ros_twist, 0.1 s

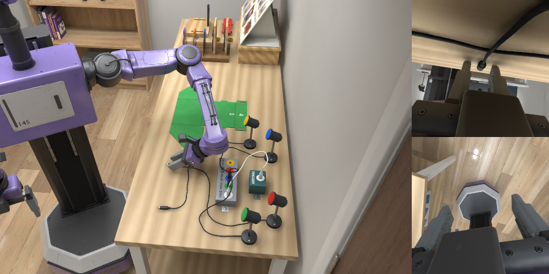R 521 -107 248, 0 0 -100, 0 -100 0, 94. L 322 376 21, -42 -63 -66, 83 -55 0, 30. Base. Camera 1169 121 1013, -65 30 -70, 42 91 0

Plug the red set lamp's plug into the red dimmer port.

right_twist: {linear: {x: 0.000, y: 0.000, z: 0.000}, angular: {x: 0.00, y: 0.00, z: 0.00}}
right_gripper: {position: 0.094}
left_twist: {linear: {x: 0.000, y: 0.000, z: 0.000}, angular: {x: 0.00, y: 0.00, z: 0.00}}
left_gripper: {position: 0.030}
cmd_vel: {linear: {x: 0.000, y: 0.000}, angular: {z: 0.00}}
